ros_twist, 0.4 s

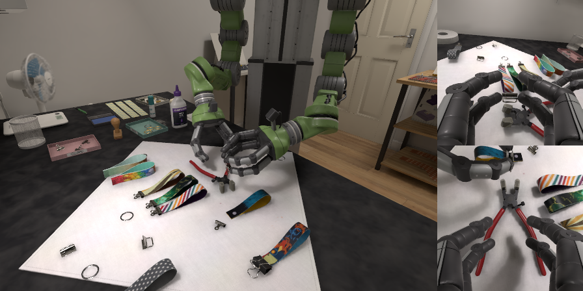R 489 -129 56, 47 33 -82, 58 -81 1, 47, tips 18 -32 147, 18 31 147, -18 32 147, -18 -32 147. L 580 -62 104, 50 -81 -30, -81 -56 15, 21, tips 18 18 146, 18 -19 146, -18 -20 146, -18 20 146. Base. Camera 1100 56 414, -86 -24 -46, -27 96 0

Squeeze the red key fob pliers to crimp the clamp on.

right_twist: {linear: {x: -0.011, y: -0.003, z: 0.003}, angular: {x: -0.49, y: -0.13, z: 0.88}}
right_gripper: {position: 0.093}
right_thumb: {thumb_x: 0.000, thumb_y: -0.057, thumb_z: -0.002}
right_index: {index_x: 0.000, index_y: 0.058, index_z: -0.002}
right_middle: {middle_x: 0.000, middle_y: 0.058, middle_z: -0.002}
right_ring: {ring_x: 0.000, ring_y: -0.055, ring_z: -0.002}
left_twist: {linear: {x: -0.005, y: 0.000, z: -0.052}, angular: {x: -0.10, y: -0.07, z: 0.01}}
left_gripper: {position: 0.021}
left_thumb: {thumb_x: 0.000, thumb_y: 0.000, thumb_z: 0.000}
left_index: {index_x: 0.000, index_y: 0.000, index_z: 0.000}
left_middle: {middle_x: 0.000, middle_y: 0.000, middle_z: 0.000}
left_ring: {ring_x: 0.000, ring_y: 0.000, ring_z: 0.000}
cmd_vel: {linear: {x: 0.000, y: 0.000}, angular: {z: 0.000}}
